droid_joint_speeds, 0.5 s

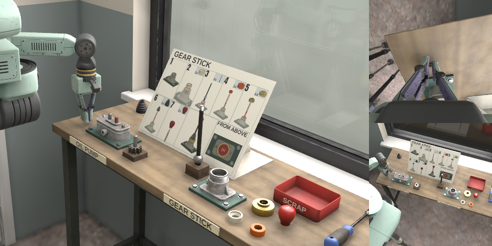R joints -101 100 84 126 78 89 65, 533 233 30, -1 0 -100, 100 0 -1, 6. Torso joints 591. Base. Camera -100 -1219 700, 53 75 -40, 82 -56 5

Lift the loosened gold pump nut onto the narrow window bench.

[0.00, -0.02, 0.04, 0.02, 0.05, -0.03, -0.01, 0.85, 0.000, 0.000, 0.000, 0.000]
